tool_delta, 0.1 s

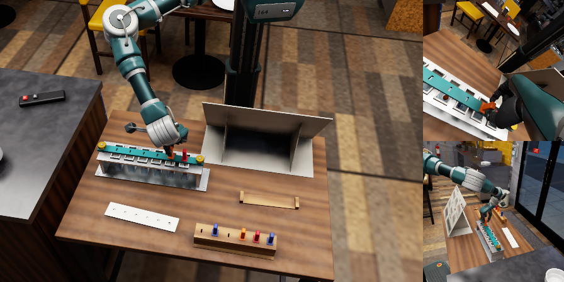R -98 947 789, 1 100 -1, 17 1 98, 8, tips 15 30 125, 16 61 126, 7 45 62, -10 43 56, -22 42 51. Base. Camera 1099, 3 75 66, 100 -4 0

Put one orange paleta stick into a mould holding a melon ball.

R494492472500500493509t500492500i499509500m500499504r500500503l500499503 B500500500
